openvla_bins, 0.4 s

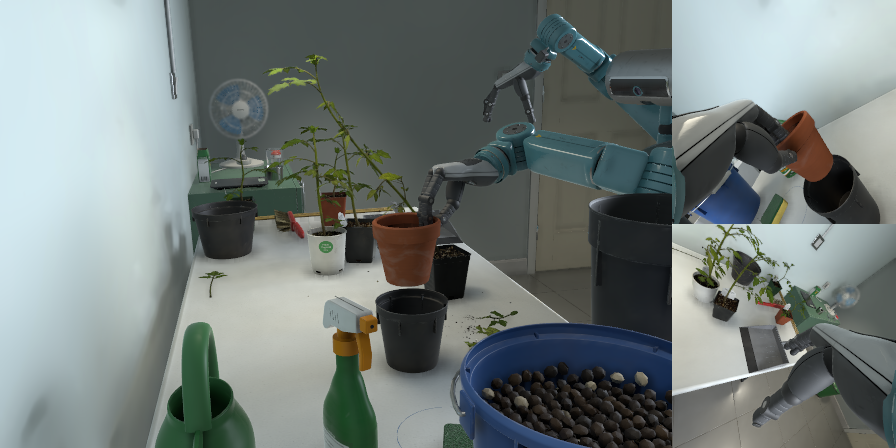R 431 -265 1524, 4 97 24, -77 -13 63, 96, tips 15 -12 123, 21 106 124, 4 106 125. L 156 -2 1015, -42 91 -7, 72 38 58, 4, tips 14 -35 124, 21 -54 125, 4 -55 126. Camera 484, -4 -97 -24

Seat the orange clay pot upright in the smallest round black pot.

128 128 128 128 128 128 255 128 128 128 128 128 128 128 128 128 132 130 126 127 117 127 0 128 128 128 128 128 128 128 128 128
